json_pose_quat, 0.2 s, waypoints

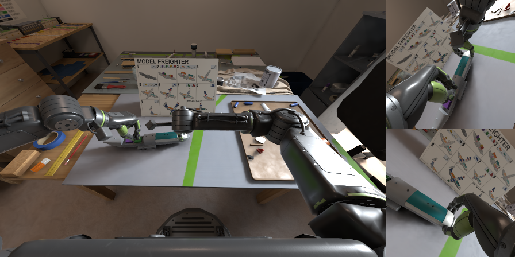R 469 59 65, 2 1 -100, 99 10 2, 37, tips 15 20 124, 24 73 126, 6 71 125, -10 43 56, -22 41 51. L 395 223 142, 0 -1 -100, -84 54 -1, 0, tips 15 -41 124, 24 -49 125, 6 -50 125, -10 -41 61, -21 -40 55. Base. Head 0 49. Camera 99 2 535, 65 0 -76, 0 -100 0
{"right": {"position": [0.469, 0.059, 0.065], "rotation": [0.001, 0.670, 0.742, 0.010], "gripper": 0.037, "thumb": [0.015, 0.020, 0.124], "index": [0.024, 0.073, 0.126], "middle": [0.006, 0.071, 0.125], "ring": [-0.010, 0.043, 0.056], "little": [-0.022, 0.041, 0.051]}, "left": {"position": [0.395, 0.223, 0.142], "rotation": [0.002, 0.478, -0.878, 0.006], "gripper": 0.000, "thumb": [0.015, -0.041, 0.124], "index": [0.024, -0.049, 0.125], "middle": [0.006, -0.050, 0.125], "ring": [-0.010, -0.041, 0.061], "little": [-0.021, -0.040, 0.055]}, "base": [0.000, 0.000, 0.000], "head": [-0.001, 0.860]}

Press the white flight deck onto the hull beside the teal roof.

{"right": {"position": [0.468, 0.059, 0.062], "gripper": 0.021, "thumb": [0.019, 0.056, 0.112], "index": [0.022, 0.052, 0.120], "middle": [0.006, 0.053, 0.118], "ring": [-0.011, 0.043, 0.056], "little": [-0.021, 0.041, 0.051]}, "left": {"thumb": [0.015, -0.044, 0.123], "index": [0.023, -0.047, 0.124], "middle": [0.006, -0.048, 0.124], "ring": [-0.010, -0.042, 0.061]}}
